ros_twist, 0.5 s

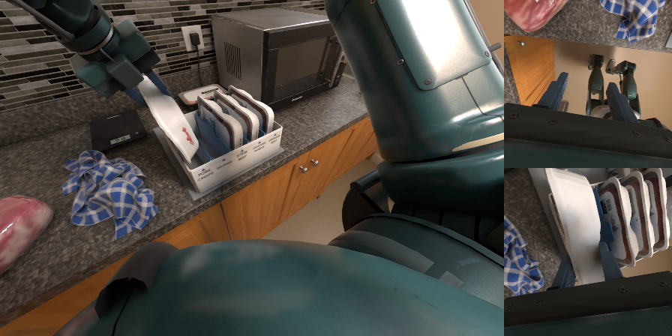R 496 -29 1131, 28 -34 -90, 5 -93 37, 33. L 298 259 1179, 1 0 -100, 0 -100 0, 59. Base. Head -29 49. Camera 98 -37 1305, 58 -32 -75, -48 -88 0

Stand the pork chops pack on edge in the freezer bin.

right_twist: {linear: {x: 0.003, y: -0.030, z: -0.099}, angular: {x: 0.30, y: 0.03, z: 0.00}}
right_gripper: {position: 0.027}
left_twist: {linear: {x: 0.000, y: 0.000, z: 0.000}, angular: {x: 0.00, y: 0.00, z: 0.00}}
left_gripper: {position: 0.059}
cmd_vel: {linear: {x: 0.000, y: 0.000}, angular: {z: 0.000}}
head: {pan: 0.00, tilt: 0.00}
